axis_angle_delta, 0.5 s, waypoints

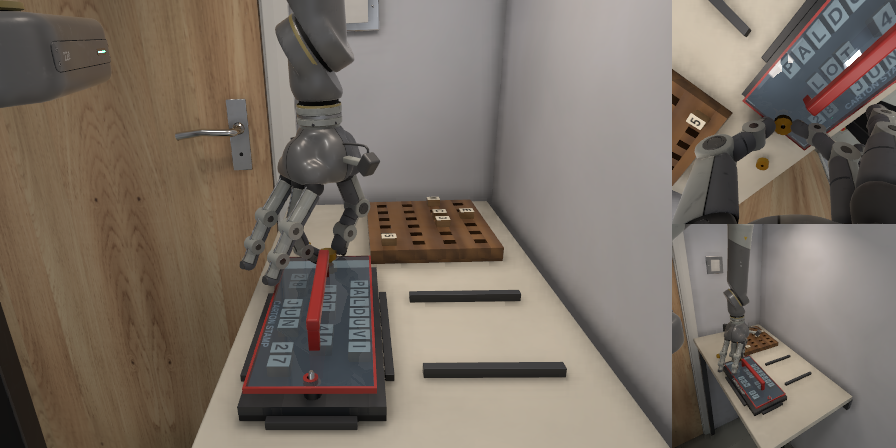R 428 70 62, 0 0 -100, -87 -49 0, 20, tips 0 -24 174, 30 111 168, 0 19 176, -30 111 168. Camera 347 -590 354, 13 92 -36, 99 -16 -4

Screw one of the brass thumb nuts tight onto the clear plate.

position: 0.0 0.0 0.0; rotation: 0.00 0.00 -1.00 47.6; gripper: 0.5; thumb: 0.0 2.1 -0.9; index: 0.0 -1.3 0.8; middle: 0.0 -3.2 -1.5; ring: 0.0 -1.3 0.8
